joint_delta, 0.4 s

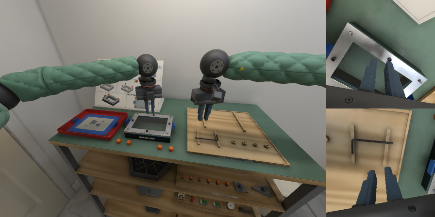R joints 118 60 -99 134 -69 92 -108, 527 -227 96, -1 0 -100, -3 100 0, 16. L joints 99 30 -85 114 101 -96 -88, 643 -12 74, 0 0 -100, 13 -99 0, 15. Torso joints 456. Base. Camera 150 -14 379, 85 -11 -51, -13 -99 0

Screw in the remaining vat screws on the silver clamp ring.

R484459510489493489403500 L530518469514517522954500 B500500500
